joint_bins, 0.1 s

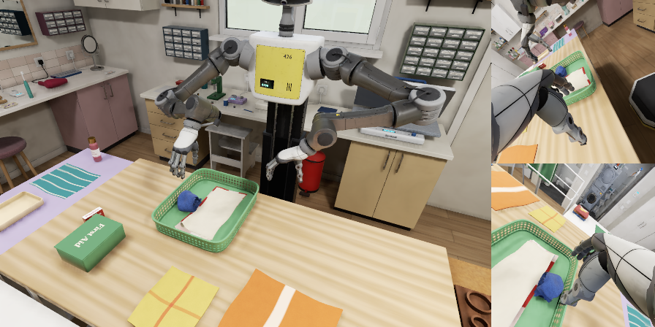R joints 37 44 -49 123 22 -89 68, 609 -176 1051, 3 0 -100, 100 -2 3, 87, tips 10 0 134, 25 103 136, 6 103 135, -11 103 131. L joints 53 71 -71 133 76 -42 -9, 479 169 1033, 0 0 -100, -17 98 0, 97, tips 9 6 134, 25 -108 135, 7 -107 136, -12 -108 131. Torso joints 875. Base. Camera 1340 360 1658, -77 -32 -55, -40 92 2

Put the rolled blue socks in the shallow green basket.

done
